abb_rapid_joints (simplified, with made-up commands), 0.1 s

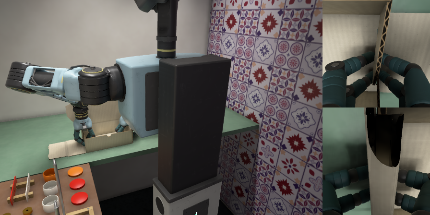R joints 84 9 -118 85 86 -61 -6, 423 1 -2, 0 1 -100, 10 100 1, 6, tips 19 -9 107, 19 13 106, -19 13 106, -19 -9 106. L joints 93 46 -125 101 86 -58 -39, 445 221 18, 0 0 -100, 9 100 0, 0, tips 18 6 128, 19 -8 127, -19 -4 129, -19 10 131. Torso joints 718. Base. Camera -605 391 607, 81 -46 -37, -49 -87 1
T_ROB_R: MoveAbsJ [84.3,9.1,-117.6,85.3,86.2,-60.7,-6.0], v10, fine, tool0;
T_ROB_R: g_MoveTo 6.3;
T_ROB_R: Set_thumb [18.6,-9.3,106.6];
T_ROB_R: Set_index [18.6,13.2,106.0];
T_ROB_R: Set_middle [-18.6,13.2,106.3];
T_ROB_R: Set_ring [-18.6,-8.7,105.8];
T_ROB_L: MoveAbsJ [93.5,46.0,-125.0,101.3,85.6,-57.6,-39.3], v10, fine, tool0;
T_ROB_L: g_MoveTo 0.0;
T_ROB_L: Set_thumb [17.5,5.7,128.3];
T_ROB_L: Set_index [18.6,-8.2,126.9];
T_ROB_L: Set_middle [-18.6,-3.9,129.1];
T_ROB_L: Set_ring [-18.6,9.7,130.7];
Set_torso [718.0];
Set_base [0.0,0.0,0.0];

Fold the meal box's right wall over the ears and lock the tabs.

T_ROB_R: MoveAbsJ [83.4,8.4,-118.1,83.9,85.9,-60.4,-6.4], v60, fine, tool0;
T_ROB_R: g_MoveTo 4.5;
T_ROB_R: Set_thumb [18.6,-8.2,106.6];
T_ROB_R: Set_index [18.6,11.8,105.1];
T_ROB_R: Set_middle [-18.6,12.4,105.8];
T_ROB_R: Set_ring [-18.6,-5.8,105.4];
T_ROB_L: MoveAbsJ [93.3,45.8,-124.9,100.9,86.0,-57.6,-39.8], v20, fine, tool0;
T_ROB_L: Set_thumb [17.3,-3.3,123.9];
T_ROB_L: Set_index [18.6,7.0,118.9];
T_ROB_L: Set_middle [-18.6,10.6,121.8];
T_ROB_L: Set_ring [-18.6,-8.9,121.7];
Set_torso [716.9];
